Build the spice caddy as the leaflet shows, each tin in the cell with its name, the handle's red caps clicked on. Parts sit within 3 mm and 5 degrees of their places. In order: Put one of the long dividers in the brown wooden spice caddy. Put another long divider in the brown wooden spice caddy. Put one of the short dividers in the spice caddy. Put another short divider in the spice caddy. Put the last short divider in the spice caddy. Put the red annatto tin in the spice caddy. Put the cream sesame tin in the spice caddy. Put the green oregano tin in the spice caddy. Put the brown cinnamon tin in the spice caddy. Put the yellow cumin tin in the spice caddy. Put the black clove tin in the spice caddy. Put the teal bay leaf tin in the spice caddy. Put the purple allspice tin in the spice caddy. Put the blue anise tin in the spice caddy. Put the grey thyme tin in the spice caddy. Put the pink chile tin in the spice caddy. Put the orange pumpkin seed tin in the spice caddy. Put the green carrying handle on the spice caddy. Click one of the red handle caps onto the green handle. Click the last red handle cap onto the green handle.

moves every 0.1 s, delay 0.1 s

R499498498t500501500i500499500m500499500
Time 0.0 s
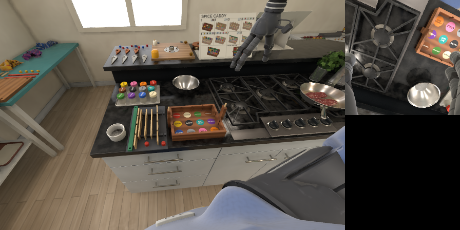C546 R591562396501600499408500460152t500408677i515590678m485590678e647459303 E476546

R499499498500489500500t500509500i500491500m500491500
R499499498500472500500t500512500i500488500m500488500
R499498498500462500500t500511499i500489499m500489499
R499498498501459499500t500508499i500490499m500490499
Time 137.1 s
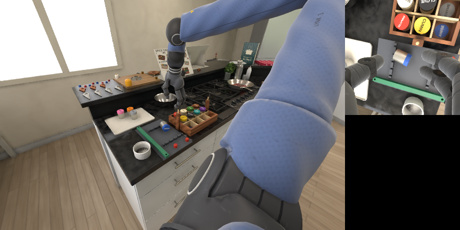C532 R501579424495595530579523442062t500457677i515542678m485542678e601466354 E441531

R491505495511471491500e499500501
R491506495511472490500
R491507495512472490500
R491508496512473489500
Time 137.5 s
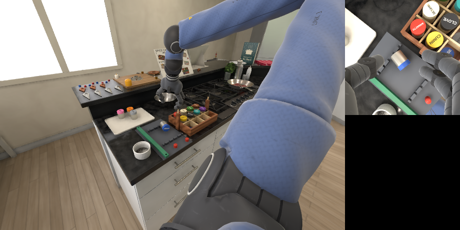C531 R497583423493590543598515485062t500457677i515542678m485542678e599465355 E441531

R492509496511473487500
R491510495511474486500
R490511495512474486500
R490514495512476486500
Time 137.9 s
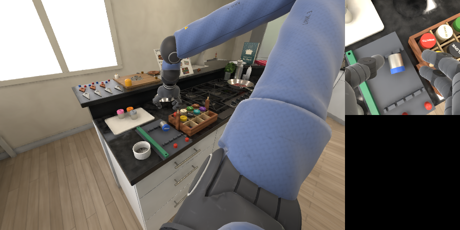C531 R493588422492583555596493526062t500457677i515542678m485542678e594464359 E441531

R490519495511478486500
R493529496507485490500e481512525
R497538498503494496500
R500538498
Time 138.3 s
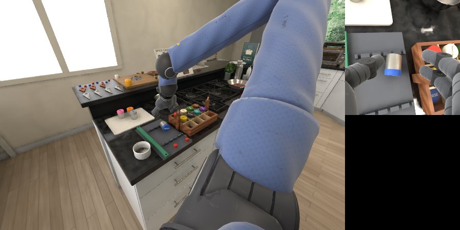C531 R490600422491578561585475545062t500457677i515542678m485542678e585468369 E441531

R501531498
R501521498
R500513497
R500506498
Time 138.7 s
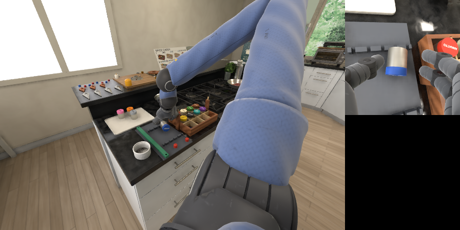C532 R490611421490578561586475545062t500457677i515542678m485542678e583475377 E441531

hold
hold
R500502499500501500500
R499507500500502500500
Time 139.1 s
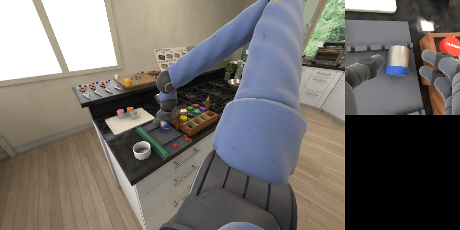C531 R490613422491578561586475545062t500457677i515542678m485542678e582476378 E441531

R499509501500502500500
R499509500500502500500
R500513499
R501519498e495516513
